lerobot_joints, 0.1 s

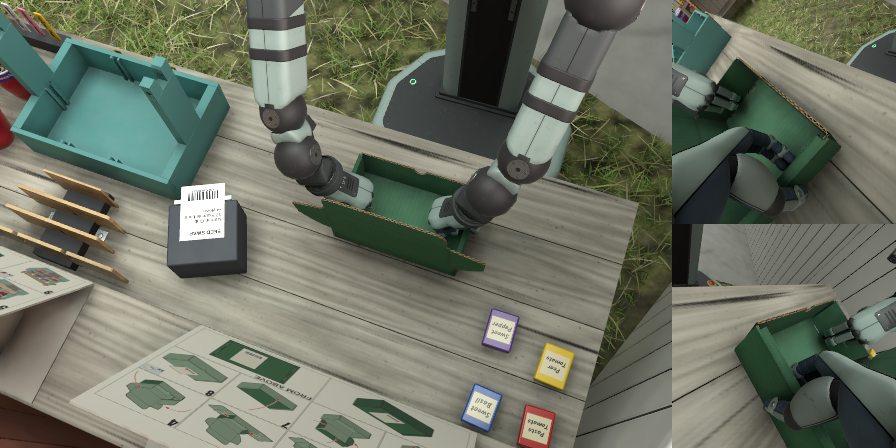R joints 112 5 15 79 -12 -39 -94, 516 -102 26, 3 -20 -98, -21 96 -20, 4, tips 14 30 104, 18 47 103, 4 45 103, -9 37 47. L joints 119 -5 7 87 -16 -28 -74, 503 95 33, 0 34 -94, -1 94 34, 26, tips 13 -20 104, 20 -58 105, 5 -59 104, -8 -34 52. Torso joints 675. Base. Camera 920 149 1111, -30 -22 -93, -36 93 -10
{"right_j1.pos": 112.4, "right_j2.pos": 5.4, "right_j3.pos": 14.6, "right_j4.pos": 79.3, "right_j5.pos": -11.7, "right_j6.pos": -38.7, "right_j7.pos": -93.9, "right_grip.pos": 4, "right_thumb_x.pos": 14.2, "right_thumb_y.pos": 29.6, "right_thumb_z.pos": 104.1, "right_index_x.pos": 18.4, "right_index_y.pos": 46.7, "right_index_z.pos": 103.3, "right_middle_x.pos": 4.1, "right_middle_y.pos": 44.7, "right_middle_z.pos": 103.1, "right_ring_x.pos": -9.2, "right_ring_y.pos": 37.0, "right_ring_z.pos": 47.2, "left_j1.pos": 119.0, "left_j2.pos": -5.1, "left_j3.pos": 6.6, "left_j4.pos": 87.5, "left_j5.pos": -15.7, "left_j6.pos": -27.9, "left_j7.pos": -74.1, "left_grip.pos": 33, "left_thumb_x.pos": 12.5, "left_thumb_y.pos": -19.8, "left_thumb_z.pos": 103.7, "left_index_x.pos": 19.7, "left_index_y.pos": -58.2, "left_index_z.pos": 104.7, "left_middle_x.pos": 5.1, "left_middle_y.pos": -59.2, "left_middle_z.pos": 104.2, "left_ring_x.pos": -8.3, "left_ring_y.pos": -34.0, "left_ring_z.pos": 51.9, "t1.pos": 675.5, "forward.pos": 0.0, "left.pos": 0.0, "turn_left.pos": 0.0}

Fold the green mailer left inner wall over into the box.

{"right_j1.pos": 112.4, "right_j2.pos": 5.6, "right_j3.pos": 14.7, "right_j4.pos": 79.4, "right_j5.pos": -11.9, "right_j6.pos": -38.6, "right_j7.pos": -94.0, "right_grip.pos": 0, "right_thumb_x.pos": 11.3, "right_thumb_y.pos": 59.3, "right_thumb_z.pos": 88.0, "right_index_x.pos": 17.6, "right_index_y.pos": 34.9, "right_index_z.pos": 97.4, "right_middle_x.pos": 4.2, "right_middle_y.pos": 39.4, "right_middle_z.pos": 100.8, "right_ring_x.pos": -8.9, "right_ring_y.pos": 36.9, "right_ring_z.pos": 46.8, "left_j1.pos": 118.8, "left_j2.pos": -5.1, "left_j3.pos": 6.8, "left_j4.pos": 87.4, "left_j5.pos": -15.7, "left_j6.pos": -27.9, "left_j7.pos": -74.1, "left_grip.pos": 11, "left_thumb_x.pos": 13.5, "left_thumb_y.pos": -31.3, "left_thumb_z.pos": 101.7, "left_index_x.pos": 19.2, "left_index_y.pos": -52.2, "left_index_z.pos": 103.7, "left_middle_x.pos": 5.0, "left_middle_y.pos": -54.2, "left_middle_z.pos": 103.2, "left_ring_x.pos": -8.3, "left_ring_y.pos": -34.9, "left_ring_z.pos": 51.4, "t1.pos": 675.4, "forward.pos": 0.0, "left.pos": 0.0, "turn_left.pos": 0.0}
